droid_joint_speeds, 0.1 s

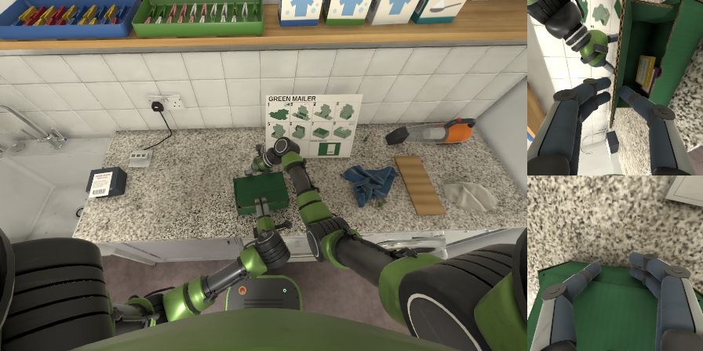R joints -16 20 69 49 -82 76, 592 29 64, 21 21 -95, 36 -93 -13, 40, tips 0 -29 146, 12 27 146, -12 28 147. L joints -61 -16 117 -30 -91 69, 401 11 170, 93 18 -32, -32 -6 -95, 10, tips 0 13 146, 12 -14 147, -12 -13 147. Torso joints 816. Base. Head 0 60. Camera 100 0 895, 50 0 -87, 0 -100 0

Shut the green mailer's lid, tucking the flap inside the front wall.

[0.00, 0.00, 0.00, 0.00, 0.00, 0.00, 0.69, 0.000, 0.000, 0.000, 0.000, 0.000, 0.000, 0.000, 0.000, 0.000, 0.00, 0.00, 0.00, 0.00, 0.00, 0.00, 1.00, 0.000, -0.020, 0.000, 0.000, 0.032, 0.000, 0.000, 0.018, 0.001, 0.000, 0.000, 0.000, 0.00, 0.00, 0.00]
